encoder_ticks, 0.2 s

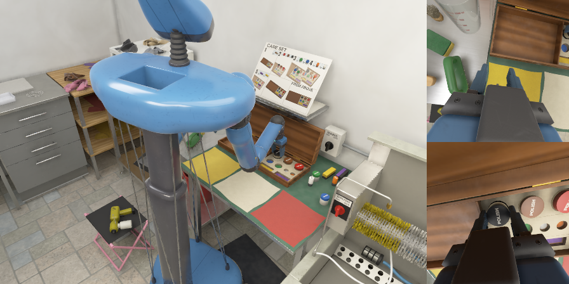R joints 1 19 90 -3 -98 14, 583 -231 908, 19 -6 -98, -27 -96 0, 49. L joints -13 -7 140 1 -99 -2, 442 129 1027, 54 -16 -83, -28 -96 0, 44. Torso joints 722. Base. Camera -844 -687 1949, 70 44 -56, 53 -85 0
2061,2261,3077,2017,931,2207,49,1896,1972,3638,2064,921,2024,44,722,0,0,2048

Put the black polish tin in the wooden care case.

2060,2262,3075,2017,932,2208,43,1896,1972,3638,2064,921,2024,44,722,0,0,2048
